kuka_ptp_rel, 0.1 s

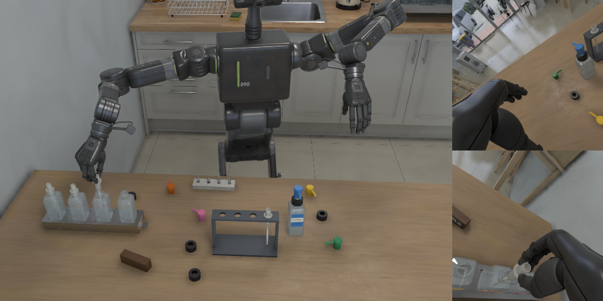R joints 67 76 -58 86 57 -72 37, 494 -575 1080, -3 -10 -99, 87 -48 2, 8, tips 13 33 124, 24 58 126, 6 54 125, -10 42 58, -21 41 53. L joints -15 124 28 125 91 -55 58, 407 275 1187, 0 0 -100, -100 0 0, 96, tips 15 12 123, 21 -106 124, 4 -106 125, -13 -107 122, -28 -104 102. Torso joints 372. Base. Camera 1713 -219 2014, -82 5 -57, 7 100 -2

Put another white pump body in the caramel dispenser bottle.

R: PTP_REL {A1 -0.28, A2 0.07, A3 -0.08, A4 0.11, A5 -0.06, A6 0.29, A7 0.22}
R: GRIP(0.0)
